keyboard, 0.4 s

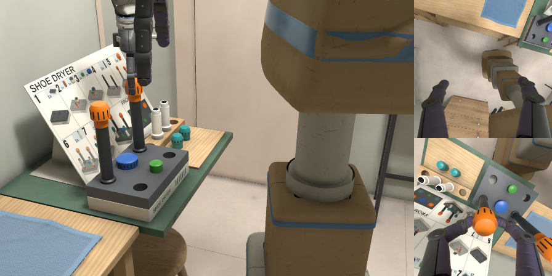R -187 414 1106, -1 100 -1, 7 0 -100, 36, tips 0 -23 143, 0 29 145. L -64 164 551, 0 100 0, 6 0 100, 126, tips 0 75 146, 0 -74 147. Base. Camera 666, 0 45 89, 100 1 0

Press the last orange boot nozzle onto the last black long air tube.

R> z4 thumb 0 -46 25 index 0 65 46
